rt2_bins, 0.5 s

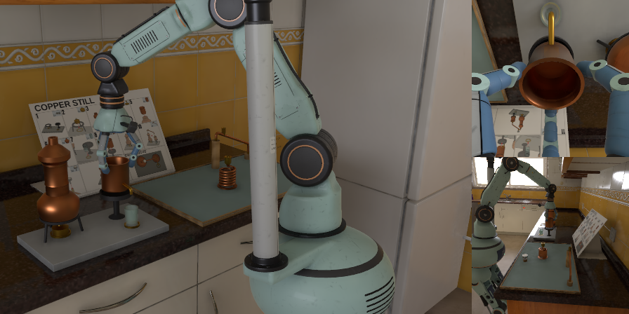R 427 236 168, 0 0 -100, 52 86 0, 65, tips 0 -41 146, 37 22 146, -33 20 146. Base. Camera -725 958 630, 67 -68 -31, -70 -71 3

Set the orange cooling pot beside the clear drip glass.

0 128 128 117 128 128 128 164 128 128 128 128 128 128 128 128 128 128 128 128
